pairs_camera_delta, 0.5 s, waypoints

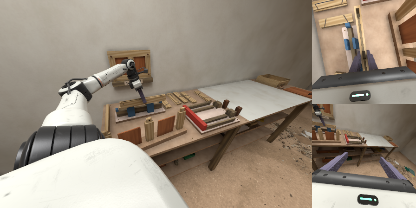R 438 215 -104, 18 -18 97, 98 -8 -20, 128. L -85 -27 744, 28 75 60, 33 51 -80, 22. Base. Head 57 33. Camera 542, 0 -84 -55

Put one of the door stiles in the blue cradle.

R: position x=+0 y=+0 z=+0 | L: position x=-41 y=-18 z=+49 rotation rx=+0.5 ry=-1.1 rz=-0.2 grip=-22 | base forward=+0 left=+0 turn_left=+0.0 | head pan=-0.3 tilt=+0.0
